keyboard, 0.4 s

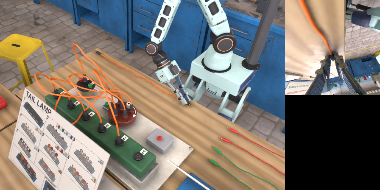R 219 882 926, 54 71 -46, 65 0 76, 14. Base. Camera 905, 2 68 73, 100 -2 0

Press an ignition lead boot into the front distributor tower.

> a1 r10 w1 k1 j1 x14
